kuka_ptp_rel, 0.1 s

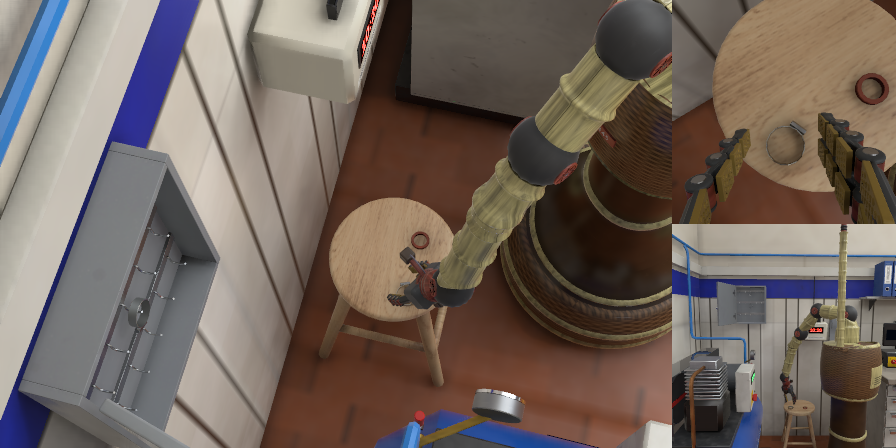R joints -7 84 46 33 -64 28 -37, 590 -48 522, 11 -41 -91, -97 -26 0, 66. Torso joints 379. Camera 948 515 2594, -13 -34 -93, -86 50 -6

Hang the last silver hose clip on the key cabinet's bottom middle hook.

PTP_REL {A1 0.01, A2 1.36, A3 -0.93, A4 -0.62, A5 0.32, A6 0.08, A7 -0.37}
